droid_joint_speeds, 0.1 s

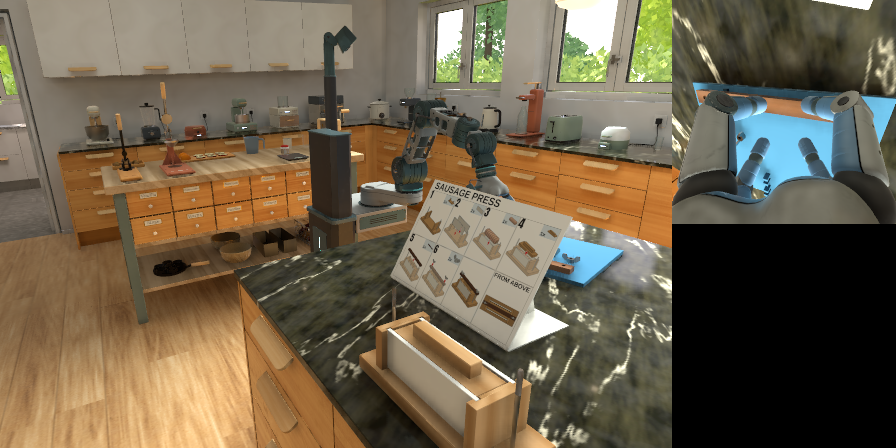R joints 72 26 24 87 -4 49 -154, 56 -662 92, 0 -33 -94, 51 81 -29, 68, tips 0 -43 158, 43 0 157, 0 44 157, -43 0 157. Torso joints 584. Base. Camera -977 -1565 553, 45 84 -32, 88 -48 -3

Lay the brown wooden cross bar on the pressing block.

[0.02, -0.01, 0.04, -0.04, -0.01, 0.00, 0.00, 0.58, 0.000, 0.000, 0.000, 0.000, 0.000, 0.000, 0.000, 0.000, 0.000, 0.000, 0.000, 0.000, 0.000, 0.000, 0.000, 0.00]
